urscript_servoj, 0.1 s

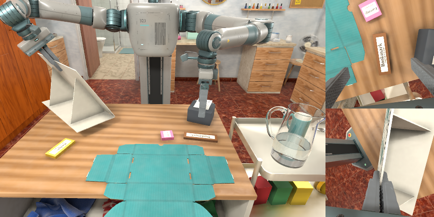R joints 117 66 -117 96 127 -96 -19, 484 -408 274, -36 33 -87, 64 -59 -48, 3. L joints 89 40 -91 96 89 -89 -42, 639 225 166, 0 0 -100, -99 15 0, 128. Torso joints 647. Base. Camera 1380 72 547, -88 -1 -47, -1 100 1
servoj([2.0370, 1.1478, -2.0467, 1.6793, 2.2246, -1.6744, -0.3356]) # right
rq_move(250) # right
servoj([1.5510, 0.6941, -1.5816, 1.6772, 1.5476, -1.5459, -0.7387]) # left
rq_move(0) # left
set_torso([0.647])
set_base([0.000, 0.000, 0.0000])

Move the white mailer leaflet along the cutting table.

servoj([2.0831, 1.2611, -2.0795, 1.6159, 2.2052, -1.6872, -0.2706]) # right
rq_move(255) # right
servoj([1.5499, 0.6935, -1.5825, 1.6767, 1.5460, -1.5451, -0.7387]) # left
set_base([0.000, 0.000, -0.0003])
